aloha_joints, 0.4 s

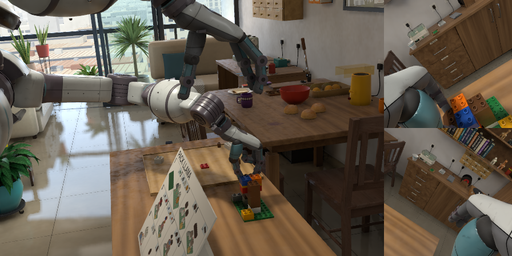R joints 17 123 22 119 102 -58 43, 602 -348 501, 0 0 -100, 100 0 0, 119, tips 21 -14 152, 30 130 154, 6 130 155. L joints 96 39 -84 101 44 -71 67, 792 87 108, -1 -2 -100, -100 1 1, 13, tips 22 -34 153, 23 -80 155, 9 -56 79. Torso joints 489. Base. Camera 391 -1149 684, 17 94 -30, 98 -21 -7
[1.668, 0.678, -1.457, 1.759, 0.772, -1.243, 1.173, 0.11, 0.022, -0.034, 0.153, 0.023, -0.080, 0.155, 0.009, -0.056, 0.079, 0.301, 2.152, 0.386, 2.074, 1.783, -1.014, 0.758, 1.00, 0.021, -0.014, 0.152, 0.030, 0.130, 0.154, 0.006, 0.130, 0.155, 0.489, 0.000, 0.000, 0.000]

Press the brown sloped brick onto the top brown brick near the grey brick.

[1.659, 0.679, -1.472, 1.752, 0.760, -1.224, 1.181, 0.00, 0.024, -0.053, 0.148, 0.026, -0.063, 0.150, 0.009, -0.056, 0.079, 0.292, 2.154, 0.386, 2.072, 1.781, -1.010, 0.759, 1.00, 0.021, -0.014, 0.152, 0.030, 0.130, 0.154, 0.006, 0.130, 0.155, 0.490, 0.000, 0.000, 0.000]
